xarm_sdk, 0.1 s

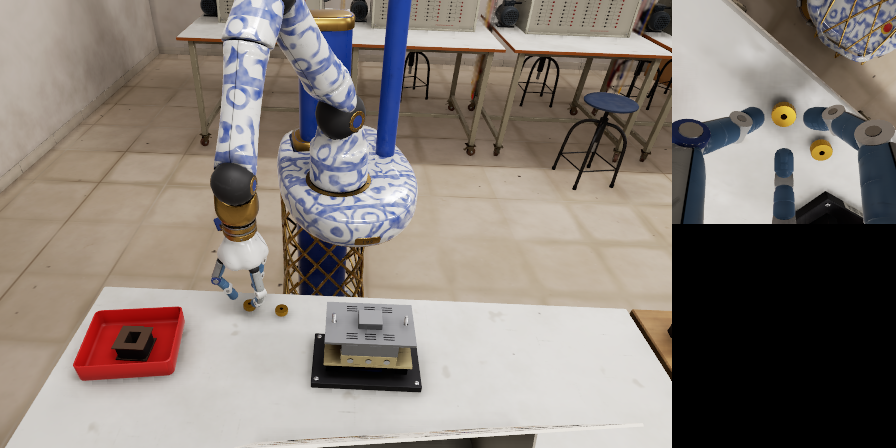R 347 -233 48, -1 1 -100, 6 100 1, 39, tips 0 -27 147, 23 14 146, -24 14 146. Base. Camera 1026 -203 703, -79 16 -59, 18 98 3
arm.set_servo_cartesian([346.8, -233.3, 47.5, 179.5, -0.4, 176.7])
arm.set_gripper_position(231)
arm.move_thumb(0.0, -27.4, 146.7)
arm.move_index(23.5, 13.5, 146.3)
arm.move_middle(-23.7, 13.7, 146.2)
base.move(0.0, 0.0, 0.0)

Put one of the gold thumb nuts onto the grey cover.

arm.set_servo_cartesian([347.8, -233.5, 32.3, 179.5, -0.4, 176.7])
arm.set_gripper_position(235)
arm.move_thumb(0.0, -27.7, 146.8)
arm.move_index(23.8, 13.7, 146.4)
arm.move_middle(-24.0, 13.8, 146.3)
base.move(0.0, 0.1, 0.0)
